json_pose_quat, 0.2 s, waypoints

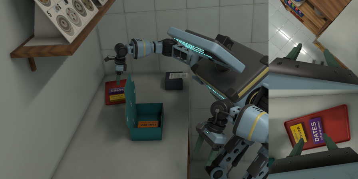R 482 -646 916, 21 -6 -98, -31 -95 -1, 66. L 432 301 994, 41 0 -91, -1 -100 0, 77. Base. Camera 935 1163 1862, -26 -84 -48, -93 35 -11
{"right": {"position": [0.482, -0.646, 0.916], "rotation": [0.013, 0.982, -0.155, 0.109], "gripper": 0.066}, "left": {"position": [0.432, 0.301, 0.994], "rotation": [0.001, 0.977, -0.003, 0.212], "gripper": 0.077}, "base": [0.000, 0.000, 0.000]}

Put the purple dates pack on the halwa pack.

{"right": {"position": [0.492, -0.658, 0.913], "rotation": [0.017, 0.982, -0.154, 0.112]}, "left": {"position": [0.431, 0.303, 0.994], "rotation": [0.000, 0.978, -0.007, 0.211]}}
